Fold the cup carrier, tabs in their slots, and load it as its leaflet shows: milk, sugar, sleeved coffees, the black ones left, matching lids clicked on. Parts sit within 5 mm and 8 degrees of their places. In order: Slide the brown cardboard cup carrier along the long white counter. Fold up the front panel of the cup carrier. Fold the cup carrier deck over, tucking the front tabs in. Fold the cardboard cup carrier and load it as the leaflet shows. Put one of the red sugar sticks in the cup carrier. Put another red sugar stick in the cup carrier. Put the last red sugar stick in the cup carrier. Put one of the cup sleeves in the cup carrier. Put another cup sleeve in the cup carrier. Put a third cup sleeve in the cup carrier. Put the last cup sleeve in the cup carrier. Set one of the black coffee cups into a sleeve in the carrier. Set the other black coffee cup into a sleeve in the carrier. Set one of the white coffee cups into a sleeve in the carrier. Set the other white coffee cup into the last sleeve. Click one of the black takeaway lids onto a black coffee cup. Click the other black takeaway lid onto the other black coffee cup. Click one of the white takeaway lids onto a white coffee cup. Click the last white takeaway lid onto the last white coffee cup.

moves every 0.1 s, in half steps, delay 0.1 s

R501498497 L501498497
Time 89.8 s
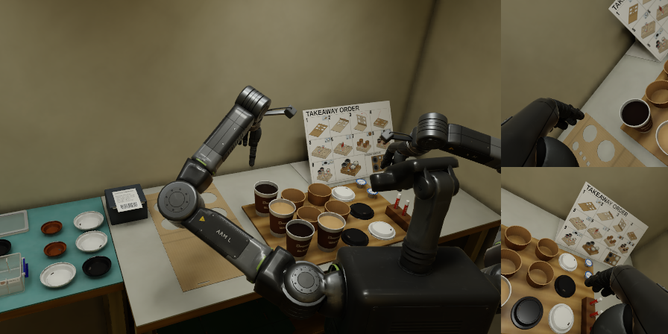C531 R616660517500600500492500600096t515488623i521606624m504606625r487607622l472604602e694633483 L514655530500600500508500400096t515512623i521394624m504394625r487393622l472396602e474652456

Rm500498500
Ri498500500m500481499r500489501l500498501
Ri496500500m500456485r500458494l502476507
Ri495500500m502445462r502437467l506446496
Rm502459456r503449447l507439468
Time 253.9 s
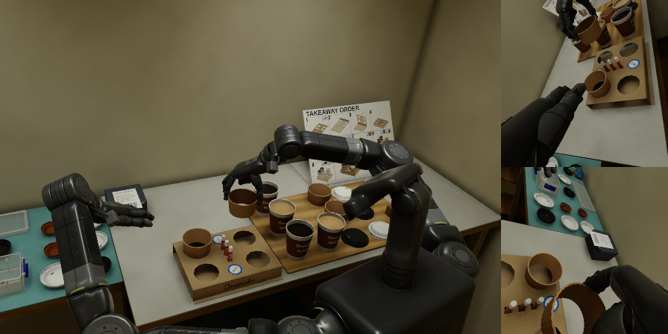C531 R509681506501600500403501524079t515501625i524597626m506594626r490543556l478542551e611647514 L438679451500600500448500415030t556396575i526357596m504347602r482355597l460377585e455668374

R436506406501492502500
R438522405498490501500
R440536411498490501500
R450560427500490500500e439520473
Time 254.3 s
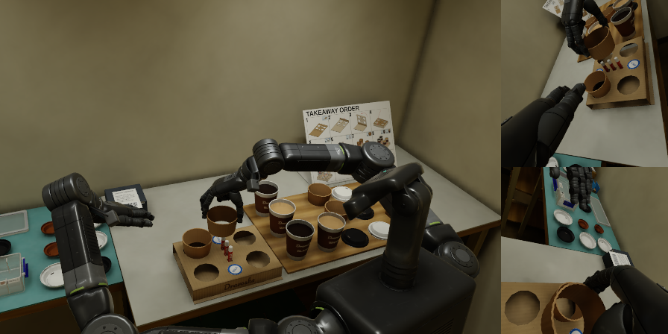C531 R496684487500600500402500518079t515501625i524597626m506594626r490543556l478542551e597646508 L438679451500600500447500415030t556396575i526357596m504347602r482355597l460377585e456668374

R460580442501490502500
R476586462501492502500
R490582478501494502500
R499568492500496500500
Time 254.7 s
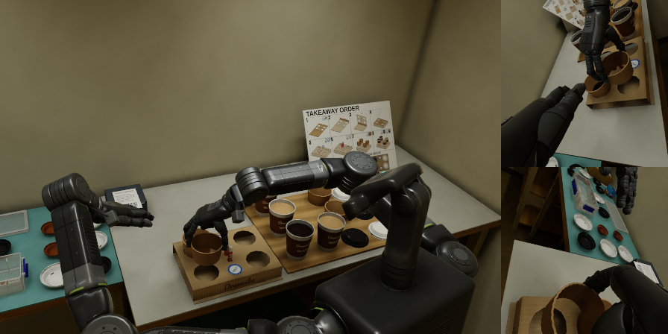C531 R488700477500600500401500512079t515501625i524597626m506594626r490543556l478542551e586652504 L438679451500600500448500415030t556396575i526357596m504347602r482355597l460377585e455668374

R501550497
R502524499
R503508497
Re499494498
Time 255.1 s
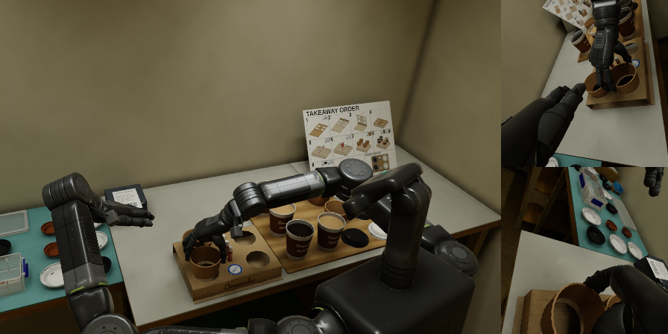C531 R488709476500600500401500510079t515501625i524597626m506594626r490543556l478542551e585658505 L438679451500600500447500415030t556396575i526357596m504347602r482355597l460377585e455668374

hold
hold
hold
R505502502
R505508502
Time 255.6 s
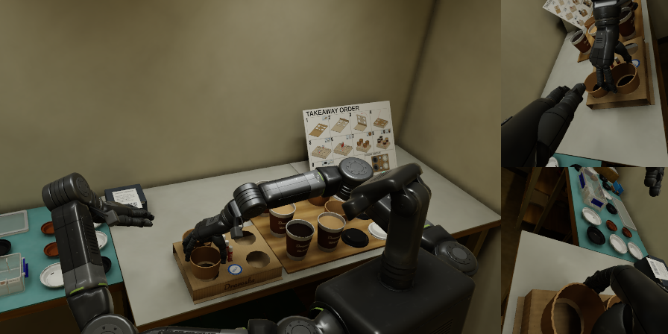C531 R488709476500600500401500510079t515501625i524597626m506594626r490543556l478542551e585657505 L438679451500600500448500415030t556396575i526357596m504347602r482355597l460377585e455668374

R505512502
R504510501
R504506501
R504502499t500507500i499497500m500495500
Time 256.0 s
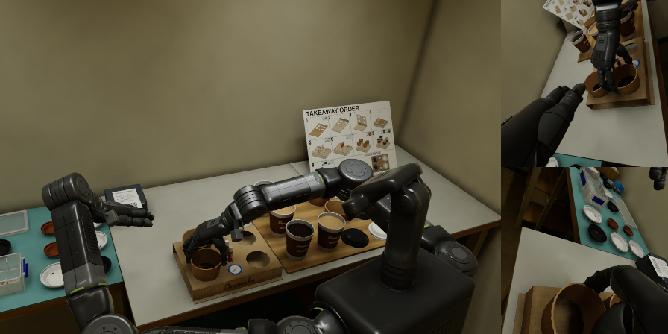C531 R488712477500600500401500510079t515501625i524597626m506594626r490543556l478542551e586659505 L438679451500600500448500415030t556396575i526357596m504347602r482355597l460377585e455668374

R502500499t500502500i500499500m500498500
Rt500499500i500501500m500501500
Rt500499500i500502500m500502500
Rt500499500i500502500m500502500
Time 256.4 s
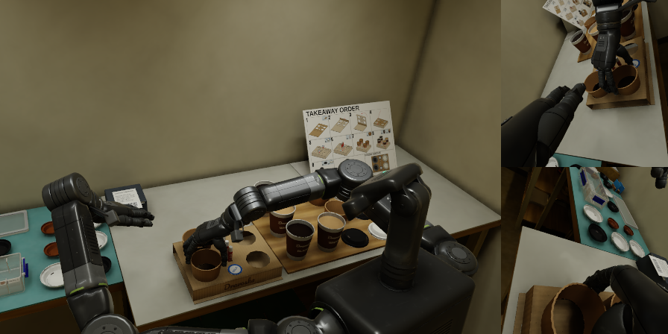C531 R488712477500600500401500510082t515499625i524598626m506595626r490543556l478542551e585659505 L438679451500600500447500415030t556396575i526357596m504347602r482355597l460377585e455668374

Rt500498501i500502500m500503500
Rt500495500i500504499m500506500r500499501l500499501
Rt500494499i500505499m500507500r500499502l501497503
Rt500495499i500505499r500498506l501498505
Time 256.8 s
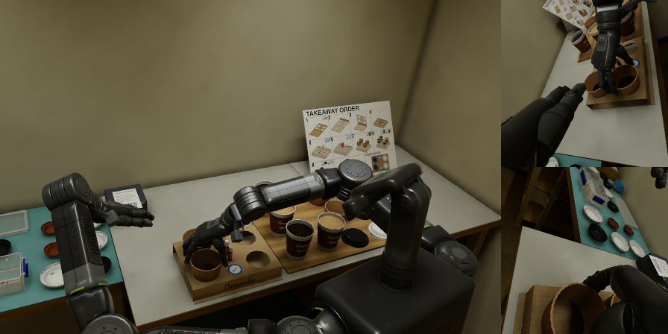C531 R488712477500600500401500510091t515495625i524602625m506600626r490542556l478542551e585659505 L438679451500600500448500415030t556396575i526357596m504347602r482355597l460377585e455668374

Ri500502500r500499504l501499503
Ri500498501r501497504l500501504
Rt500499500r500498503l501499504
Rr500499503
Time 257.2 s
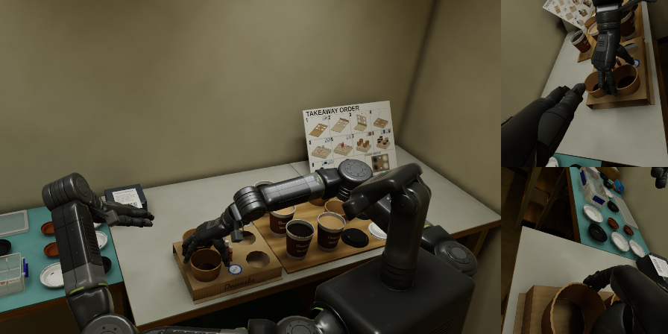C531 R488712477500600500401500510096t515491624i524604625m506603626r490540562l478540556e585659505 L438679451500600500448500415030t556396575i526357596m504347602r482355597l460377585e455668374

Rr500500502l501499502
Rl500500501
Rr500501501
R504488501r500501501
R506470500r500501501
R513448506t500498500i500503499m500502500
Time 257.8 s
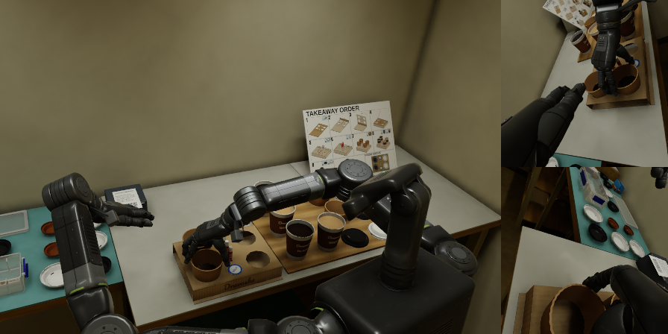C531 R488712477500600500401500510096t515491624i524602626m506603626r490540565l479539559e586659505 L438679451500600500448500415030t556396575i526357596m504347602r482355597l460377585e455668374

R522432513r500500501
R540428528e539462514
R561434544500502500500
R577450559
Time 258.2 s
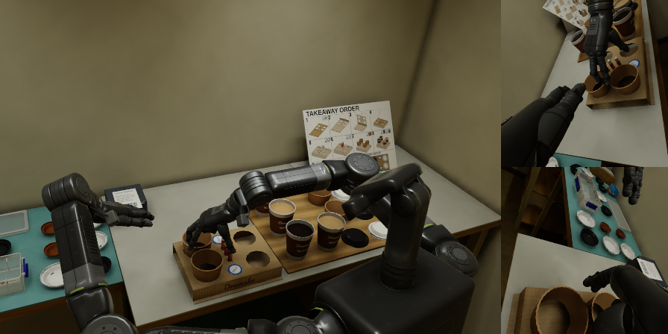C531 R492700479500600500401500510096t515489623i524604625m506605626r490540566l479539559e590653507 L438679451500600500448500415030t556396575i526357596m504347602r482355597l460377585e455668374

R585474565500502500500
R590488565500504500500e591500533
R592496567
R590498567500504500500
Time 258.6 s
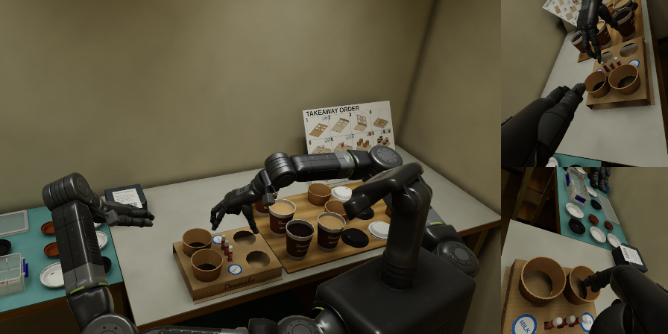C531 R508694492500600500401500512096t515489623i524604625m506605626r490540566l479539559e608651514 L438679451500600500448500415030t556396575i526357596m504347602r482355597l460377585e455668374

R590500565
R590500565499502498500
R590502567499502498500e589514506
R590502567499504498500e589510500
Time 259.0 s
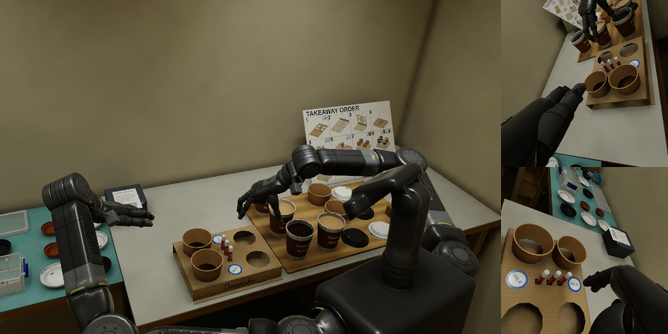C531 R526694506499600500401499514096t515489623i524604625m506605626r490540566l479539559e627655518 L438679451500600500448500415030t556396575i526357596m504347602r482355597l460377585e455668374

R590500567
R590500567500502500500
R590502565500502500500
R590500567500504500500
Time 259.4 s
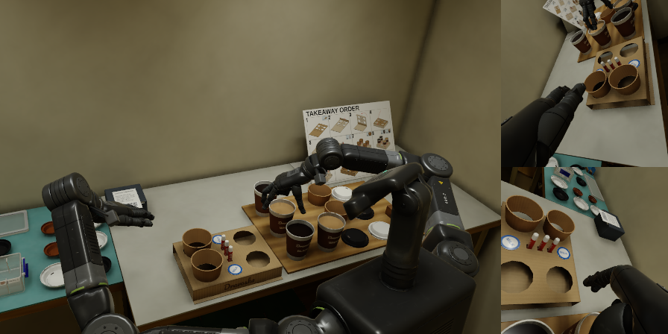C531 R544694520500600500401500516096t515489623i524604625m506605626r490540566l479539559e646658518 L438679451500600500448500415030t556396575i526357596m504347602r482355597l460377585e455668374

R590500567e572514480
R592500567500504500500e567512478
R590500567e556514480
R590502567499504498500e550516480
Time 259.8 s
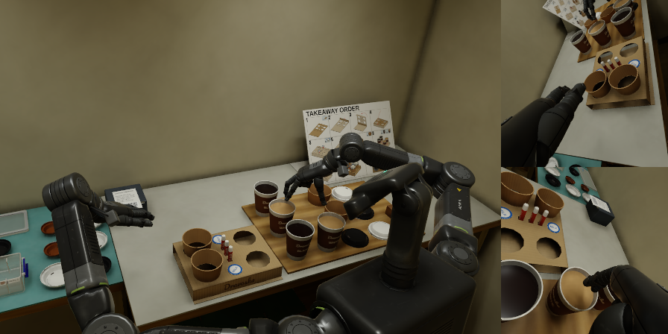C531 R562695534499600500402499519096t515489623i524604625m506605626r490540566l479539559e661662514 L438679451500600500448500415030t556396575i526357596m504347602r482355597l460377585e455668374

R590504567e544514480
R588506566500504500500e541508479
R587520564
R578534557
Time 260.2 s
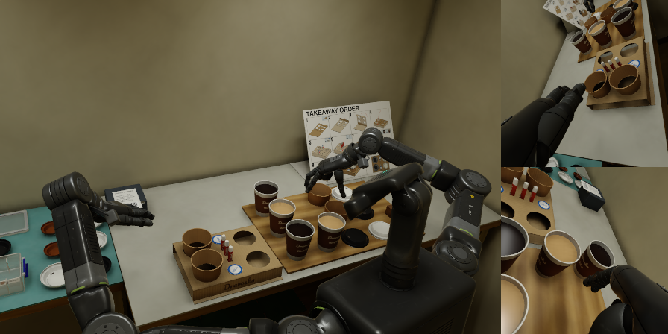C531 R580696548500600500402500521096t515489623i524604625m506605626r490540566l479539559e671664509 L438679451500600500448500415030t556396575i526357596m504347602r482355597l460377585e455668374

R561548546500502500500
R541550530502504499500
R523546515
R508530504
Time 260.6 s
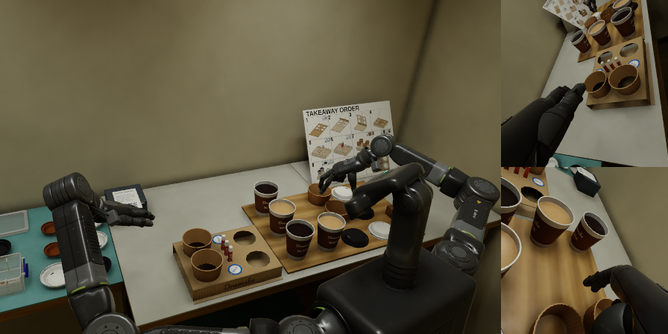C531 R593705558500600500403500523096t515489623i524604625m506605626r490540566l479539559e676668506 L438679451500600500448500415030t556396575i526357596m504347602r482355597l460377585e455668374

R502514499
hold
R501498497
hold
R501502497
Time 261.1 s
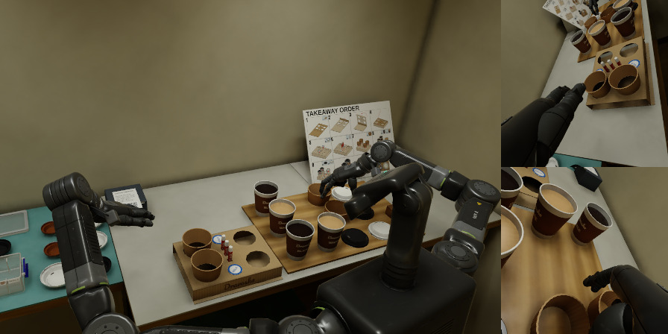C531 R594709558500600500403500523096t515489623i524604625m506605626r490540566l479539559e677670506 L438679451500600500447500415030t556396575i526357596m504347602r482355597l460377585e455668374

R501518497
R501536496
R501544496
R501540497
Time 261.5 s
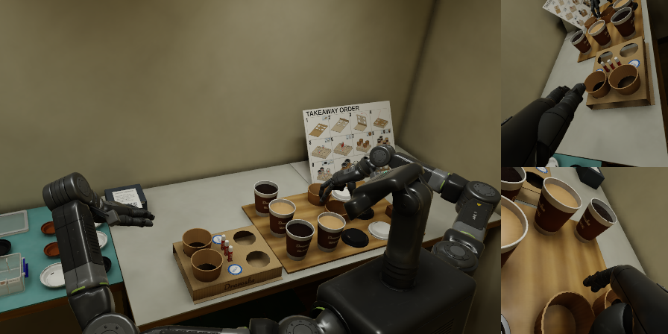C531 R594714558500600500403500523096t515489623i524604625m506605626r490540566l479539559e677671506 L438679451500600500448500415030t556396575i526357596m504347602r482355597l460377585e455668374

R502530499
R502518499
hold
R501500497
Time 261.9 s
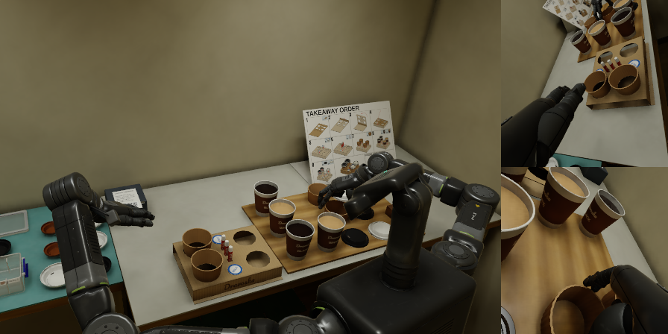C531 R594720558500600500403500523096t515489623i524604625m506605626r490540566l479539559e678673506 L438679451500600500448500415030t556396575i526357596m504347602r482355597l460377585e455668374

hold
Rt500508502i500494501m500495500
Rt500514502i500489501m500490500
Rt500513501i500490500m500489500
Rt500498500i500505498m500489499
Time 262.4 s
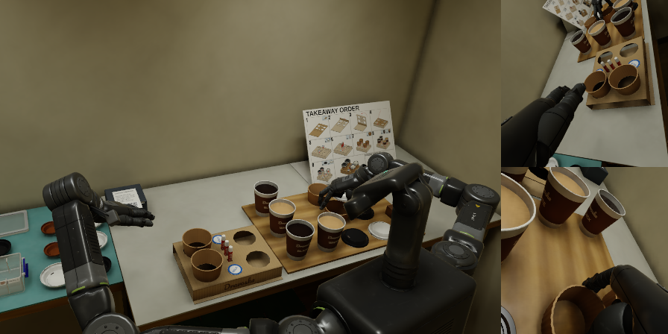C531 R594720558500600500403500523092t515493624i524599626m506600626r490540566l479539559e678673506 L438679451500600500448500415030t556396575i526357596m504347602r482355597l460377585e455668374

Rt501500502i500503500m500501500
R500500500t501505503i500500501m500501500r500501498l500500499
Rt500512503i500494502m500500501r500500497l501500497
Rt500511501i500494501m500495500
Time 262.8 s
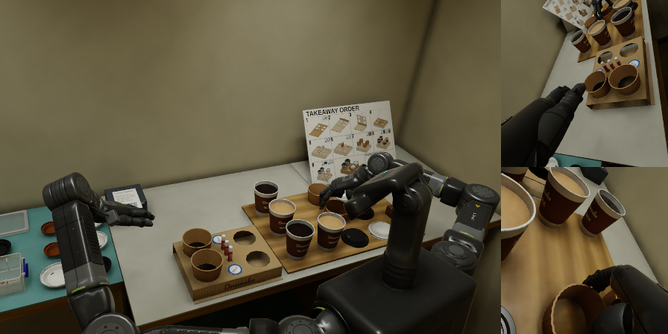C531 R594720558500600500403500523088t515495625i524600626m506597625r490540566l479539559e678673506 L438679451500600500448500415030t556396575i526357596m504347602r482355597l460377585e455668374

Rt500508501r500500497l501501497
Ri499495501r500500497l501500498
Rt500507501i499495501m500495500l500500498
Rr500500497l500500498
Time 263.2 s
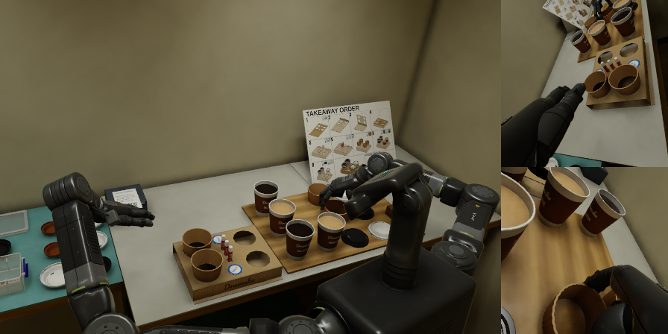C531 R594720558500600500403500523082t515500626i524597626m506595625r490540562l479540555e678673506 L438679451500600500447500415030t556396575i526357596m504347602r482355597l460377585e455668374

R501492497l500500498
R501480497
R501464497r499501498l500501498
R502452499e495482504
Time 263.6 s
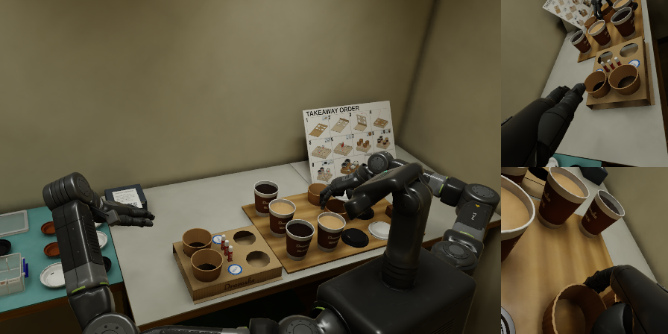C531 R594719558500600500403500523081t515500626i523597626m506594626r491540559l479539553e678672506 L438679451500600500448500415030t556396575i526357596m504347602r482355597l460377585e455668374

R502458499
R499476498r500501499l500501499
R501494497
hold
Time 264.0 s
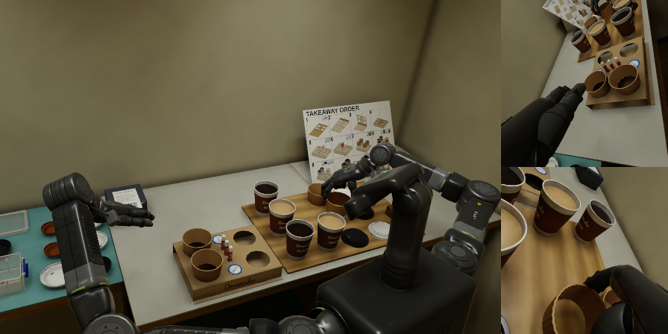C531 R594712558500600500403500523081t515500626i523597626m506594626r490541557l478541552e678670506 L438679451500600500448500415030t556396575i526357596m504347602r482355597l460377585e455668374

R502498499r500501499
R501494497
R499480498
R497460497
R486438490
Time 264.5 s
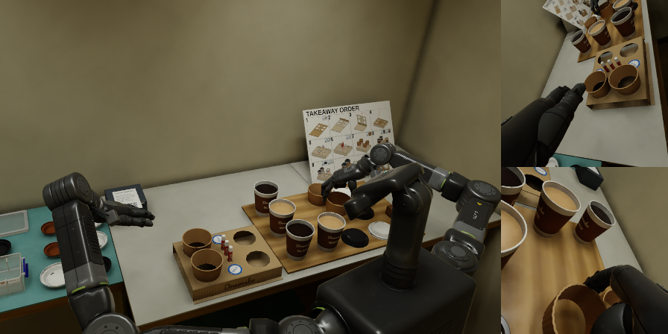C531 R594711558500600500403500523081t515500626i523597626m506594626r490542556l478541551e678670506 L438679451500600500448500415030t556396575i526357596m504347602r482355597l460377585e455668374

R472426482
R449422472
R429432462
R413448453e451468524
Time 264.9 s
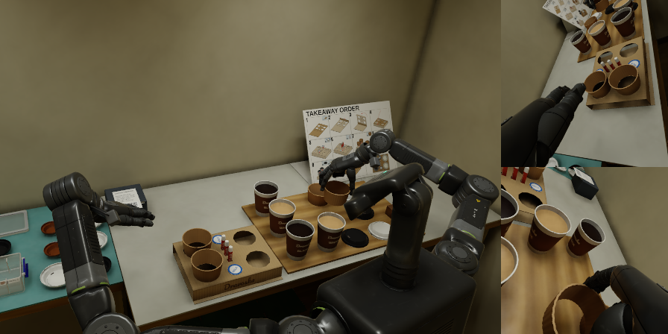C531 R588697555500600501403500523081t515500626i523597626m506594626r490542556l478541551e674666508 L438679451500600500447500415030t556396575i526357596m504347602r482355597l460377585e455668374

R407464449500502500500
R404476445
R402484446
R402484446
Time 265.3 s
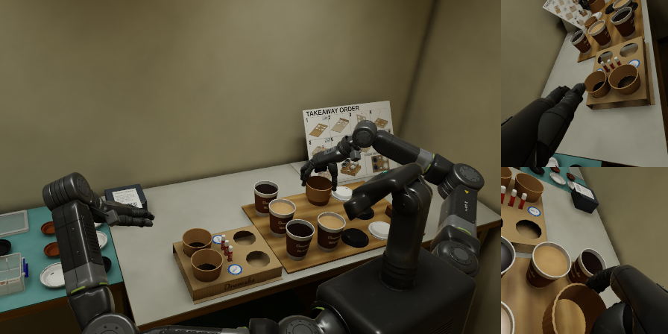C531 R570689545500600500403500524081t515500626i523597626m506594626r490542556l478541551e663661513 L438679451500600500448500415030t556396575i526357596m504347602r482355597l460377585e455668374

R402486446500502500500e426474518
R401486444e420468514
R404486445
R404486445
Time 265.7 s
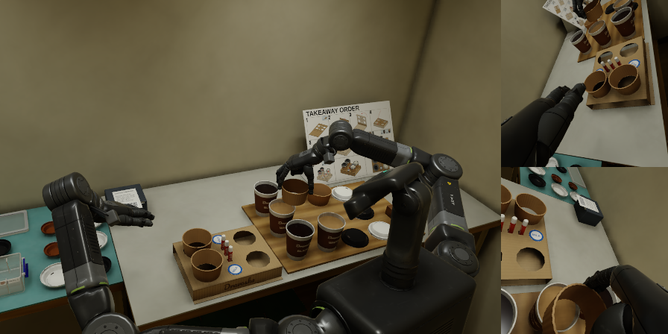C531 R549687534501600500403501525081t515500626i523597626m506594626r490542556l478541551e648655517 L438679451500600500448500415030t556396575i526357596m504347602r482355597l460377585e456668374

R404490447501502502500
R404504447e415484499
R407520449e415488495
R422548456i501497500r500501499
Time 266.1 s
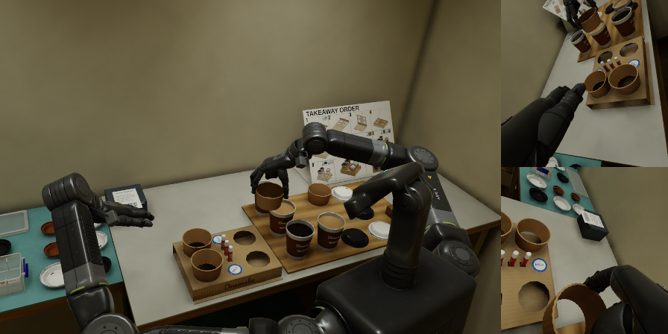C531 R529685523500600500403500526081t515500626i523597626m506594626r490542556l478541551e629652518 L438679451500600500448500415030t556396575i526357596m504347602r482355597l460377585e456668374

R439568467501502502500
R462586478
R481580488
R496566495
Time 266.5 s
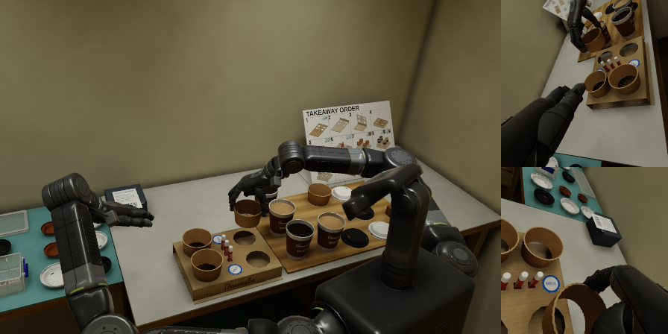C531 R515698516500600500404500527080t515500626i524596626m506594626r490543556l478541551e617655517 L438679451500600500448500415030t556396575i526357596m504347602r482355597l460377585e455668374

R501548497
R502524499
hold
hold
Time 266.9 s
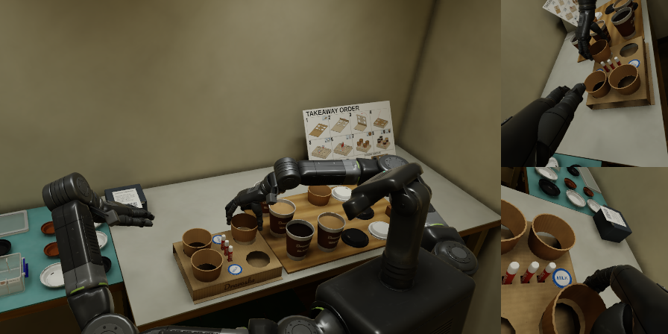C531 R514709515500600500404500527080t515500626i524596626m506594626r490543556l478541551e616661518 L438679451500600500447500415030t556396575i526357596m504347602r482355597l460377585e455668374

R506502498e497494499
R508508497
R506510498
R504512499
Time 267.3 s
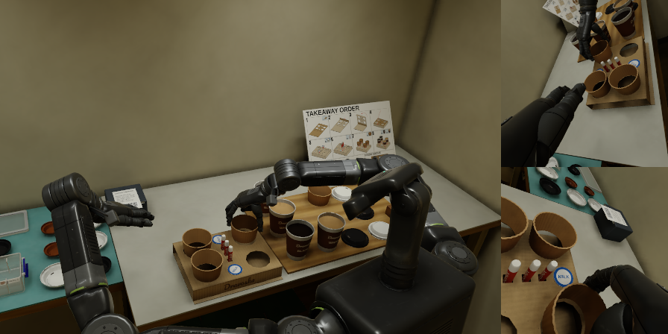C531 R514710515500600501404500527080t515500626i524596626m506594626r490543556l478541551e616660518 L438679451500600500448500415030t556396575i526357596m504347602r482355597l460377585e455668374

R502508499
Rt501505500
Rt500502500i500499500m500499500
R504498499t500499500i500501500m500501500
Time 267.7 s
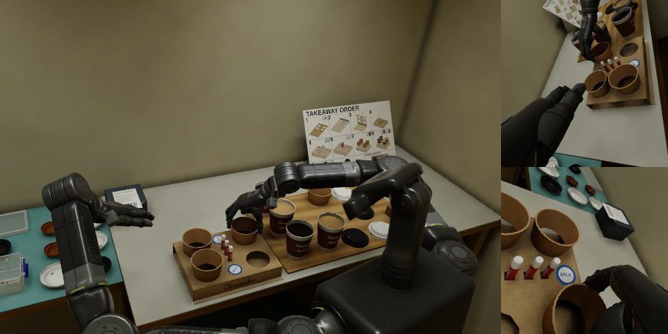C531 R514712515500600501404500527080t515500626i524596626m506594626r490543556l478541551e616661518 L438679451500600500448500415030t556396575i526357596m504347602r482355597l460377585e455668374

Rt500498500i500502500m500502500
Rt500498500i500503500m500502500
Rt500498500i500502500m500503500
Rt500498500i500502500m500503500
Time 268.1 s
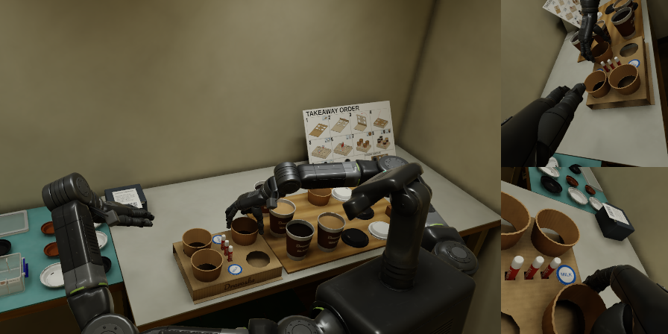C531 R514712515500600501404500527085t515497625i524599626m506596626r490543556l478541551e617661518 L438679451500600500448500415030t556396575i526357596m504347602r482355597l460377585e455668374

hold
Ri500501500
Rt500501500
hold
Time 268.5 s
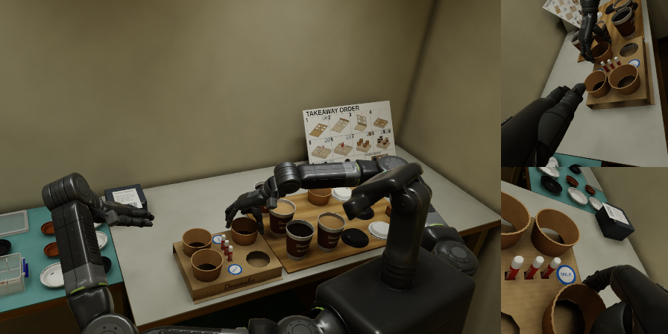C531 R514712515500600501404500527089t515496625i524601626m506599626r490543556l478541551e617661518 L438679451500600500448500415030t556396575i526357596m504347602r482355597l460377585e455668374

Rt500501500
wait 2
R504482501
R506462504
R513438512t500496499i500503499m500506500r500499502l501498502
R525428521t500494499r500498506l500498505
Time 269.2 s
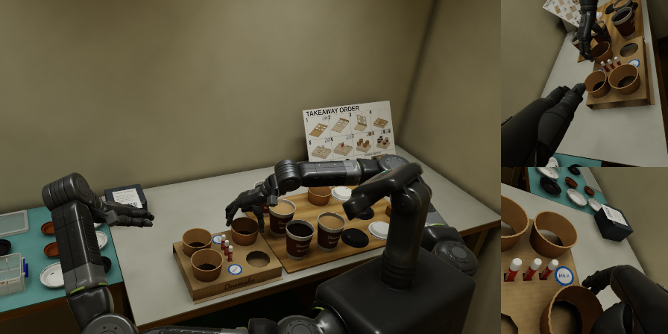C531 R515709515500600501404500527088t515497625i524601626m506599626r490543556l478541551e617660518 L438679451500600500448500415030t556396575i526357596m504347602r482355597l460377585e455668374

R545430541t500494498r500499504l500498505
R559442557t500496499i499502500r500499507e552484502
R570462570e556492503
R576478575t500499500r500499505l501500502e556502503
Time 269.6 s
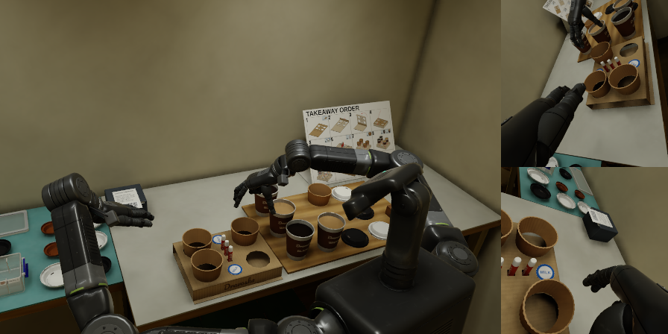C531 R522696523500600501404500527096t515490624i524605625m506605626r490541561l478539556e624656518 L438679451500600500448500415030t556396575i526357596m504347602r482355597l460377585e455668374

R578492576500498500500e558512502
R578500576
R578502576500498500500l500500502
R577500577
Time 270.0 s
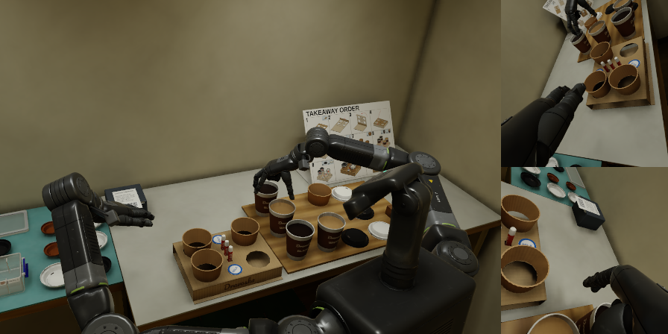C531 R537694539500600501403500526096t515489623i523603625m506605626r490540566l479539558e637657519 L438679451500600500448500415030t556396575i526357596m504347602r482355597l460377585e455668374

R577502578
R577500577500498500500
R578502576e528508496
R578500576e524502496
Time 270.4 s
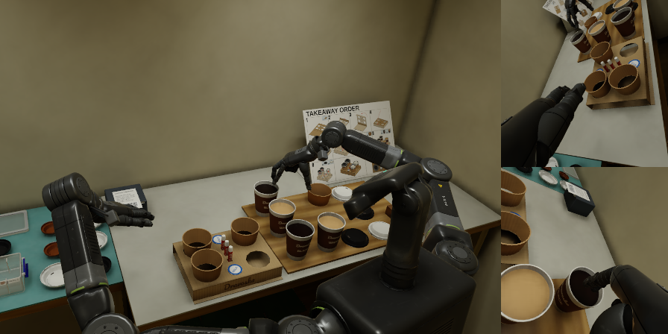C531 R552694555500600500403500525096t515489623i523603625m506605626r490540566l479539559e645662518 L438679451500600500448500415030t556396575i526357596m504347602r482355597l460377585e455668374

R579502578
R578506576500498500500
R574516575
R570528570
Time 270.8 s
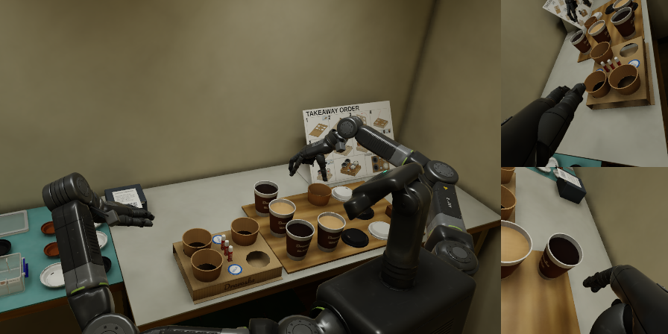C531 R568695571500600500403500524096t515489623i523603625m506605626r490540566l479539559e649663518 L438679451500600500448500415030t556396575i526357596m504347602r482355597l460377585e455668374

R559542557
R545552541
R526550525
R512538510
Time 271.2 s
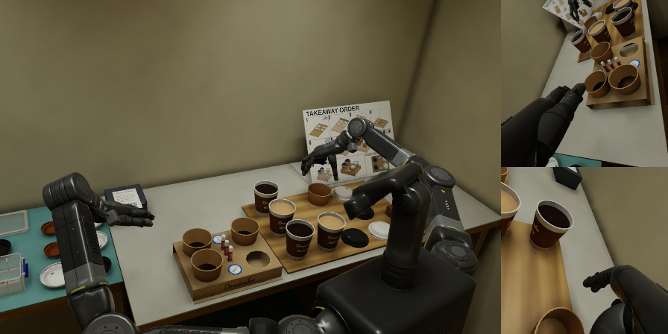C531 R580704583499600500403499523096t515489623i523603625m506605626r490540566l479539559e649668518 L438679451500600500448500415030t556396575i526357596m504347602r482355597l460377585e455668374

R504522501
hold
R501498497
hold
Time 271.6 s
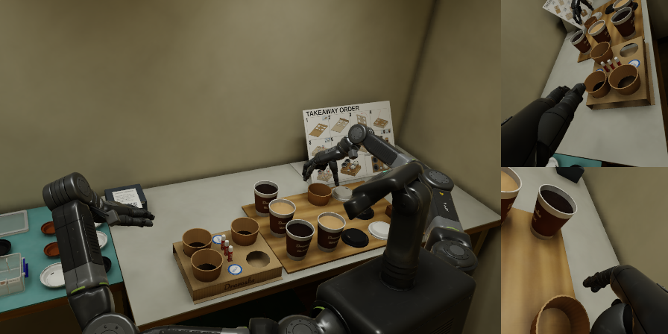C531 R581709584500600500403500523096t515489623i523603625m506605626r490540566l479539559e649670518 L438679451500600500447500415030t556396575i526357596m504347602r482355597l460377585e455668374

R500498500500498500500
hold
hold
hold
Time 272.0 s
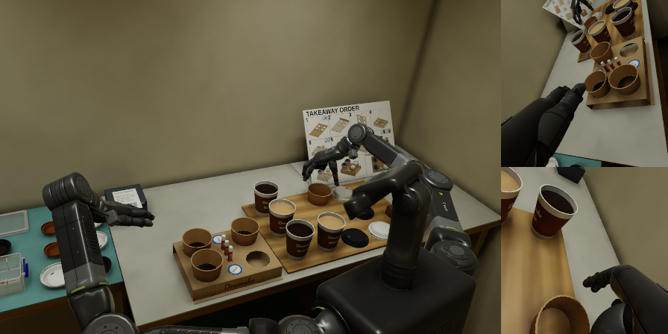C531 R581709585500600500403500523096t515489623i523603625m506605626r490540566l479539559e648670518 L438679451500600500448500415030t556396575i526357596m504347602r482355597l460377585e455668374

R503518497e504500499
R505536496
R505546496
R504540499
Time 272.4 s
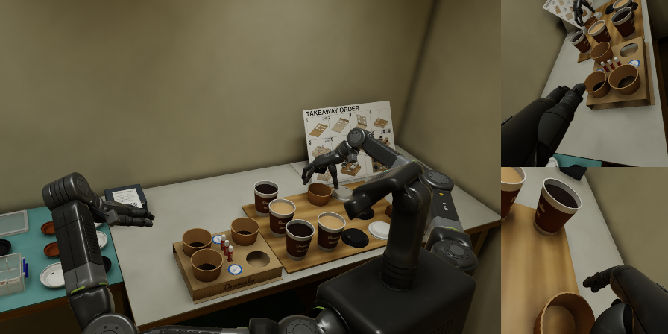C531 R582714584500600500403500523096t515489623i523603625m506605626r490540566l479539559e649671518 L438679451500600500447500415030t556396575i526357596m504347602r482355597l460377585e455668374

R502530499
R502518499
hold
hold
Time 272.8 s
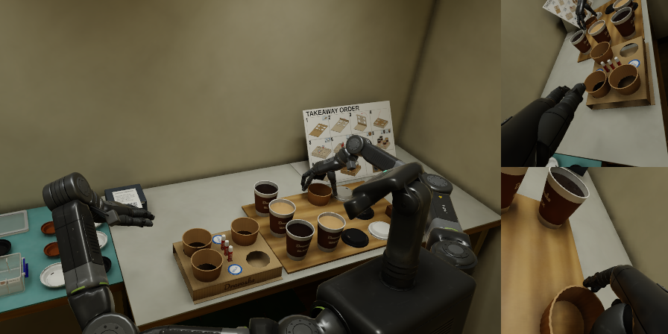C531 R582720584500600500403500523096t515489623i523603625m506605626r490540566l479539559e650674518 L438679451500600500448500415030t556396575i526357596m504347602r482355597l460377585e455668374

hold
Rt500505501i500495500m500495500
Rt500511501i500490500m500490500
Rt500512501i500491500m500489500
Rt500504500i501498499m500489500
